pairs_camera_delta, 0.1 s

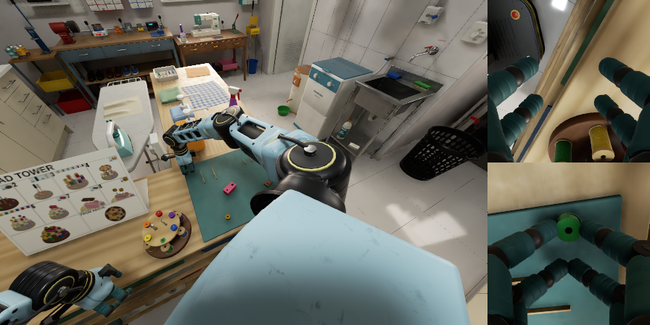R -270 35 810, 0 63 77, -30 -74 60, 15, tips 19 -15 131, 19 16 131, -19 6 128, -19 -7 128. L -374 372 479, 0 64 77, -78 -48 40, 48, tips 19 32 131, 19 -32 131, -19 -32 131, -19 32 131. Base. Head -60 50. Camera 683, 0 -63 -77

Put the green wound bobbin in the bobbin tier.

R: position x=+2 y=+13 z=-52 rotation rx=-0.1 ry=+2.9 rz=+3.5 grip=-15 thumb thumb_x=+0 thumb_y=+9 thumb_z=-3 index index_x=+0 index_y=-13 index_z=-5 middle middle_x=+0 middle_y=-3 middle_z=-1 ring ring_x=+0 ring_y=+3 ring_z=-1 | L: position x=+0 y=+0 z=+0 grip=-1 thumb thumb_x=+0 thumb_y=+0 thumb_z=+0 index index_x=+0 index_y=+0 index_z=+0 middle middle_x=+0 middle_y=+0 middle_z=+0 ring ring_x=+0 ring_y=+1 ring_z=+0 | base forward=+0 left=+0 turn_left=+0.0 | head pan=+0.1 tilt=+0.0
